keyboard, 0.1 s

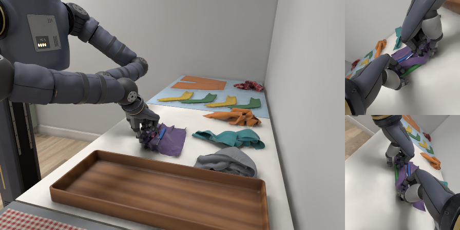R -88 371 779, 1 100 3, 44 -3 90, 0, tips 16 41 123, 16 55 124, 7 45 63, -10 43 56, -22 42 51. L -104 379 878, 18 98 0, -98 18 -1, 8, tips 15 -31 125, 15 -63 126, 6 -44 75, -10 -40 66, -22 -39 59. Base. Camera 401, 1 34 94, 100 -4 0

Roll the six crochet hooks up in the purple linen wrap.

R> r1 s1 L> w2
